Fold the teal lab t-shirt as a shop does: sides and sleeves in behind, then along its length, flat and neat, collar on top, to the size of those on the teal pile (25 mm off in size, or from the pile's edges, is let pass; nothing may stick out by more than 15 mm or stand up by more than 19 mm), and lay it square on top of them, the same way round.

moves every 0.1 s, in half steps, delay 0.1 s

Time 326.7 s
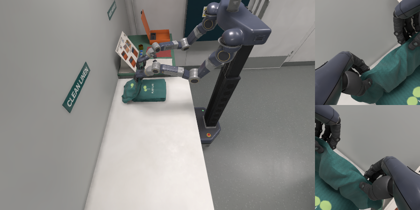C551 R455701521475596484406472480001t523542623i522561626m504555625r488551620l472554610e560673570 L455702486476596516594527478003t514457622i521440626m505439625r487442620l472443609e565678462

R543536497 L543536497
R543536497501500502500 L542534499500500503500
R544536499501500504500 L543534497501500504500
R544534499499500506500 L544534499501500504500
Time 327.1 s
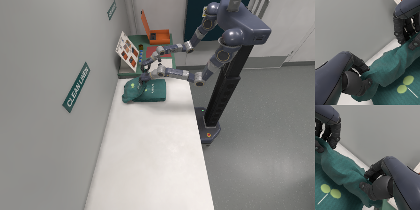C551 R464710521474595485406472480001t523542623i522561626m504555625r488551620l472554610e570679568 L464710486475595516593528478003t514457622i521440626m505439625r487442620l472443609e575684458

R542532499499500506500 L542534499499500506500
R542534499501500504500 L542534499500500507500
R542532499502500506500 L542532499500500507500
R542530499500500507500 L542530499500500507500
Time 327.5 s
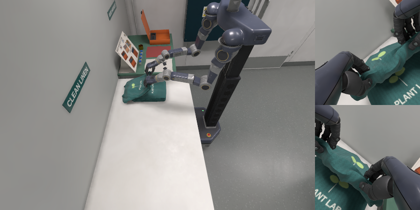C551 R473718521470594485408468480001t523542623i522561626m504555625r488551620l472554610e583685563 L473718486470594516592533478003t514457622i521440626m505439625r487442620l472443609e585688452

R542530499499500506500 L540528500500500507500
R540528500499500506500 L540528500499500506500
R539526498500500507500 L539526498500500507500
R539526498500500507500 L537526499500500507500
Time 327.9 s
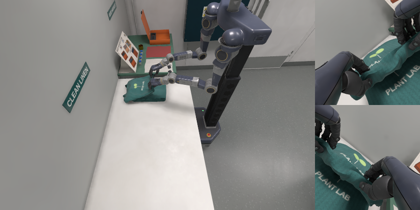C551 R481724521465592484409462480001t523542623i522561626m504555625r488551620l472554610e597689554 L481724486465592516590537478003t514457622i521440626m505439625r487442620l472443609e594689445

R536524498500500507500 L537524499500500507500
R534520499500500507500e538492408 L534524499500500507500
R533520500502498506500e532490426 L534522499499500506500
R531520501502498506500 L533522500499500506500
